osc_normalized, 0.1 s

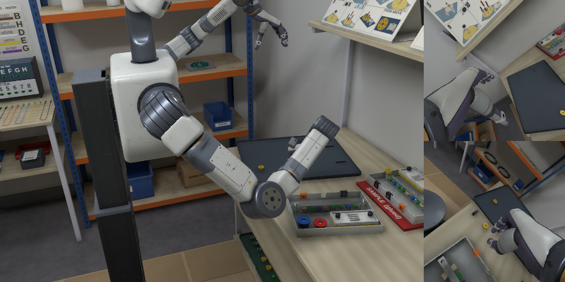R 513 -53 102, 0 0 -100, -21 98 0, 7, tips 15 32 124, 16 63 126, 7 44 74, -10 40 66, -21 39 59. L 551 297 464, 0 0 -100, -100 0 0, 96, tips 15 12 123, 21 -106 124, 4 -106 125, -13 -107 122, -28 -104 102. Base. Camera -9 -1138 814, 19 88 -44, 97 -23 -6

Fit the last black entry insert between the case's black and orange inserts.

[-0.026, 0.024, -0.003, 0.000, 0.000, -0.007, 0.85, 0.000, -0.009, 0.003, -0.003, 0.010, 0.000, 0.000, 0.000, 0.000, 0.000, 0.000, 0.000, 0.000, 0.000, 0.000, 0.000, 0.000, 0.000, 0.000, 0.000, 0.000, -1.00, 0.000, 0.000, 0.000, 0.000, 0.000, 0.000, 0.000, 0.000, 0.000, 0.000, 0.000, 0.000, 0.000, 0.000, 0.000, 0.000, 0.000, 0.000]
